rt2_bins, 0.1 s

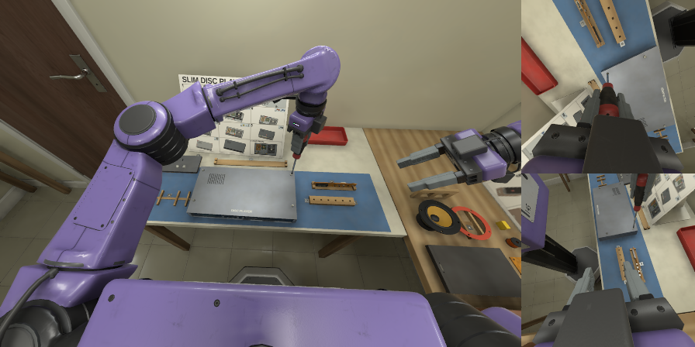R 362 -332 258, 2 71 -71, 100 -3 0, 55. L 493 -100 209, 0 -1 -100, -79 62 0, 30. Base. Head 2 55. Camera 122 2 590, 57 2 -82, 4 -100 0

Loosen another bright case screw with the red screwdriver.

0 128 128 128 128 128 128 106 128 129 129 128 126 81 255 128 128 128 128 128
